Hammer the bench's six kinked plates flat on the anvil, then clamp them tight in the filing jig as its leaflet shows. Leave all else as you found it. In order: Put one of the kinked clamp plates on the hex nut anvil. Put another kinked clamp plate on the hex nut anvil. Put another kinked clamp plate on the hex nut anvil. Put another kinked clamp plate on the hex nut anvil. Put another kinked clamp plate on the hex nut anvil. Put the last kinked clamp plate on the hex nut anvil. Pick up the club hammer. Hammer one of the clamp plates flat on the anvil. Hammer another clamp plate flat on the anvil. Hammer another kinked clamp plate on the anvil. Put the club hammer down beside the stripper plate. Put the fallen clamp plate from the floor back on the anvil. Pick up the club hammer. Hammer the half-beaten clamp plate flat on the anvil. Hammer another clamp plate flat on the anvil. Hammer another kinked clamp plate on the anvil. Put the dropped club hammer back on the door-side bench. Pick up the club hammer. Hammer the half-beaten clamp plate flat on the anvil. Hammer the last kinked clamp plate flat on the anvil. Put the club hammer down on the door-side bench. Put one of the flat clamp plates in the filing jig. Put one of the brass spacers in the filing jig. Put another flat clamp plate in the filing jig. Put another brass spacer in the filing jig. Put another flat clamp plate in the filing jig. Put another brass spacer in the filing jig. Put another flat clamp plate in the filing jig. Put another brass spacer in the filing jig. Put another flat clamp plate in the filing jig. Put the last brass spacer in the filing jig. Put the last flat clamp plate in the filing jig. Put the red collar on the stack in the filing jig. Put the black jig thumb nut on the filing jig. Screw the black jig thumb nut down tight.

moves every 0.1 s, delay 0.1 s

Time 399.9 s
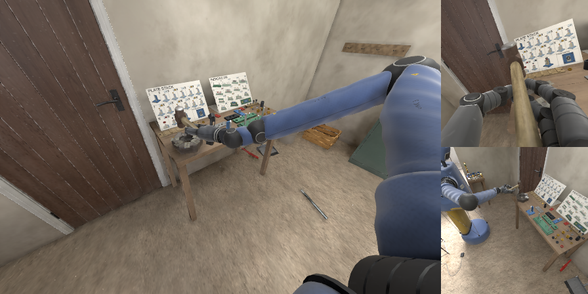C538 R465593405428524565569537562003t500490673i515528680m485504674e630525361 E486538

Re505512501
Re506511500
Re506511500
Re506512500
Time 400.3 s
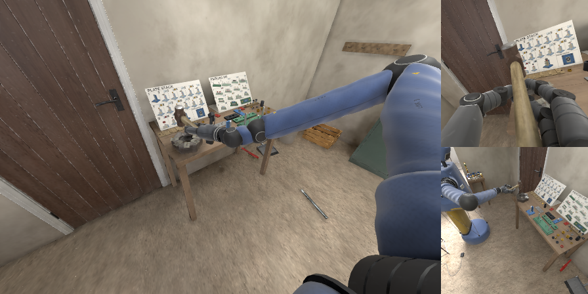C538 R464592405428524565569537563003t500490673i515528680m485504674e630525361 E486538

Re506512499
Re506511499
Re506511499
R500496506503500502500e506512500
R502497521502501502500e507509500
R505499539502502502500e503507501
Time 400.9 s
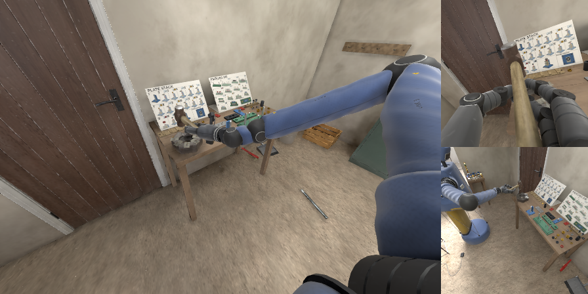C538 R465593408428524565569537562003t500490673i515528680m485504674e630525361 E486538

R506501551501503501500e501505502
R507502556500504500500e498505503
R507501558500505500500e494504505
R508501557500506500500e490503507
